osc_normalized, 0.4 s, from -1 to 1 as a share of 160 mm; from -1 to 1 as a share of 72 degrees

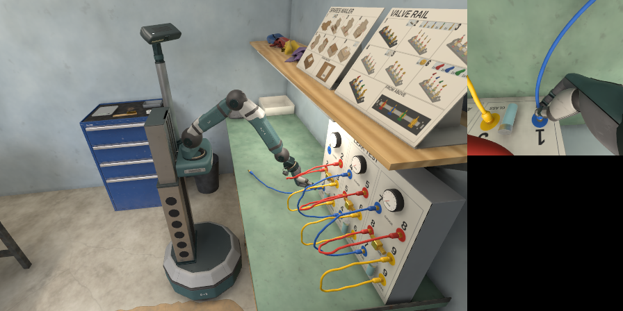R 658 -266 77, 77 -59 -24, 1 38 -92, 0, tips 16 38 125, 17 54 126, 7 45 62. Base. Camera 191 -1246 909, 6 85 -52, 99 -10 -6

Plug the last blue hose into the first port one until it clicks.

[0.087, 0.000, -0.019, -0.001, 0.006, 0.009, 0.99, 0.000, 0.000, 0.000, 0.000, 0.000, 0.000, 0.000, 0.000, 0.000, 0.000, 0.000, 0.000]
